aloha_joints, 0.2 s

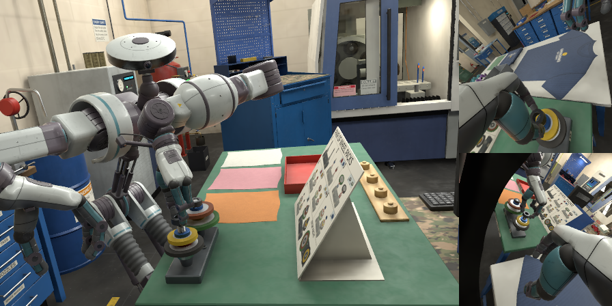R joints -12 94 54 80 127 -92 -74, 583 -656 226, 0 -1 -100, 32 95 -1, 58, tips 21 18 154, 30 97 155, 6 97 155. L joints 133 -4 -93 101 64 -80 86, 571 -357 164, -1 0 -100, -92 40 1, 19, tips 22 -29 153, 23 -82 155, 9 -56 79. Torso joints 385. Base. Camera 1184 -946 546, -57 77 -28, 82 57 -11
[2.322, -0.065, -1.619, 1.765, 1.124, -1.390, 1.502, 0.16, 0.022, -0.029, 0.153, 0.023, -0.082, 0.155, 0.009, -0.056, 0.079, -0.210, 1.645, 0.948, 1.400, 2.215, -1.611, -1.285, 0.49, 0.021, 0.018, 0.154, 0.030, 0.097, 0.155, 0.006, 0.097, 0.155, 0.385, 0.000, 0.000, 0.000]

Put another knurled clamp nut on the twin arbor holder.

[2.318, -0.063, -1.621, 1.760, 1.121, -1.385, 1.497, 0.03, 0.023, -0.040, 0.151, 0.025, -0.071, 0.152, 0.009, -0.056, 0.079, -0.210, 1.645, 0.948, 1.400, 2.215, -1.610, -1.285, 0.49, 0.022, 0.018, 0.154, 0.030, 0.097, 0.155, 0.006, 0.097, 0.155, 0.385, 0.000, 0.000, 0.000]
